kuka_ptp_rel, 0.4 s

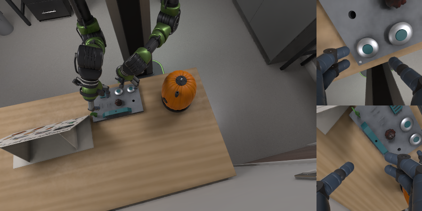R joints -6 8 125 -25 -99 -151, 503 -220 258, 0 0 -100, -82 57 0, 49, tips 0 -34 146, 12 32 146, -12 32 147. L joints -40 3 101 39 -94 107, 356 -98 94, 0 0 -100, -49 -87 0, 62, tips 0 40 145, 12 -39 147, -12 -39 146. Torso joints 701. Base. Camera 840 -45 959, -35 9 -93, 23 97 1

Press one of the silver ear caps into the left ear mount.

R: PTP_REL {A1 0.01, A2 0.03, A3 -0.05, A4 0.01, A5 0.01, A6 0.00}
R: GRIP(48.2)
L: PTP_REL {A1 0.39, A2 -0.78, A3 -4.72, A4 -0.06, A5 4.01, A6 -3.78}
L: GRIP(62.2)
